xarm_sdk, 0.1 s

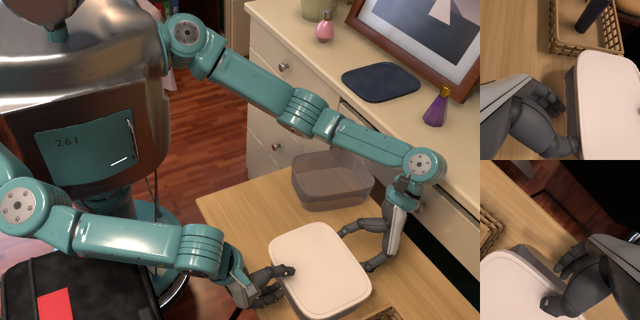R 595 238 777, 2 94 -34, -1 -34 -94, 40, tips 15 18 125, 21 74 126, 5 73 125. L 582 389 769, -37 -81 -46, -71 -8 70, 42, tips 14 -19 124, 21 -76 125, 4 -77 126. Camera 941 -29 1493, -65 33 -69, 44 90 1
right.set_servo_cartesian([594.7, 237.6, 777.3, -110.1, -0.1, -1.4])
right.set_gripper_position(356)
right.move_thumb(14.8, 18.3, 124.7)
right.move_index(21.1, 74.1, 125.6)
right.move_middle(4.6, 72.8, 124.8)
left.set_servo_cartesian([581.8, 389.3, 769.4, 123.6, -33.0, -44.5])
left.set_gripper_position(374)
left.move_thumb(14.0, -19.1, 124.2)
left.move_index(20.6, -75.7, 125.4)
left.move_middle(4.0, -76.9, 125.6)

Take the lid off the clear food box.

right.set_servo_cartesian([589.5, 253.6, 780.8, -107.8, -0.1, -1.3])
right.set_gripper_position(322)
right.move_thumb(14.9, 20.7, 124.2)
right.move_index(21.1, 74.2, 125.6)
right.move_middle(4.6, 69.8, 126.8)
left.set_servo_cartesian([581.0, 375.8, 767.6, 122.1, -33.3, -44.8])
left.set_gripper_position(385)
left.move_thumb(24.9, -18.1, 125.0)
left.move_index(22.6, -76.3, 126.1)
